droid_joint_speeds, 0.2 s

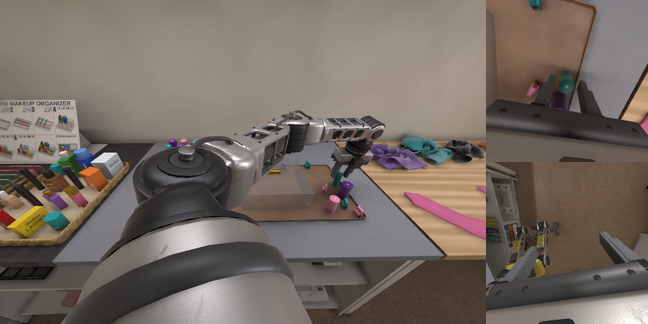R joints 17 137 1 96 138 -103 5, 281 -412 1223, 0 0 -100, 0 -100 0, 110. L joints 80 39 -83 42 76 -83 76, 587 425 862, 4 14 -99, 95 -31 0, 40. Torso joints 383. Base. Head 71 36. Camera 68 83 1273, 26 77 -58, 95 -32 0

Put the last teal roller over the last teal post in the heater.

[0.00, 0.00, 0.00, 0.01, 0.00, 0.01, 0.00, 0.00, -0.02, -0.03, -0.08, -0.04, 0.06, 0.08, 0.00, 0.64, 0.002, 0.000, 0.000, 0.00, 0.00, 0.00]
